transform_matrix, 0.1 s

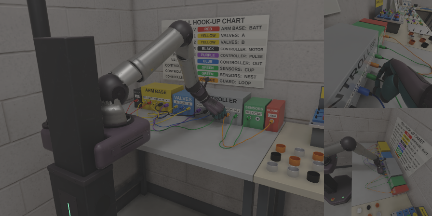R 700 -120 45, 49 11 -87, 0 -99 -13, 0, tips 17 35 106, 18 56 108, 7 43 74, -10 40 66, -21 39 60. Base. Camera -544 -619 509, 79 54 -29, 56 -83 -4
matrix: 0.874 -0.001 0.486 0.700 -0.062 -0.992 0.110 -0.120 0.482 -0.126 -0.867 0.045; gripper: 0.000; thumb: 0.017 0.035 0.106; index: 0.018 0.056 0.108; middle: 0.007 0.043 0.074; ring: -0.010 0.040 0.066; little: -0.021 0.039 0.060
base: 0.000 0.000 0.000

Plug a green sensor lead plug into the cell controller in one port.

matrix: 0.875 -0.001 0.485 0.700 -0.063 -0.992 0.110 -0.120 0.481 -0.127 -0.868 0.045; thumb: 0.017 0.036 0.106; index: 0.019 0.053 0.108; middle: 0.007 0.043 0.075; ring: -0.010 0.040 0.067
